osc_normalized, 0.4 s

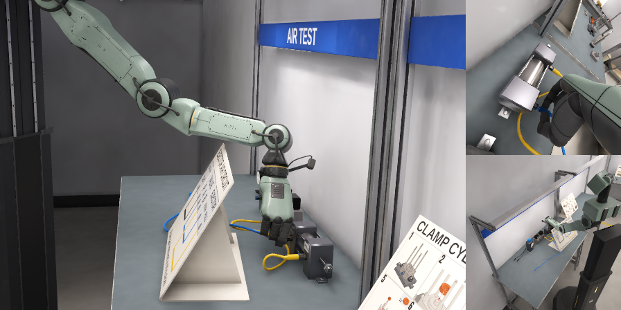R 725 13 44, -20 23 -95, 40 -87 -29, 0, tips 19 45 127, 25 68 130, 8 54 76, -14 52 67. Base. Camera 1144 -1321 565, -37 91 -21, 92 38 3

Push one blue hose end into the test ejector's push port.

[0.014, 0.008, 0.003, 0.001, 0.009, -0.007, 1.00, 0.000, 0.000, 0.000, 0.000, 0.000, 0.000, 0.000, 0.000, 0.000, 0.000, 0.000, 0.000, 0.000, 0.000, 0.000]
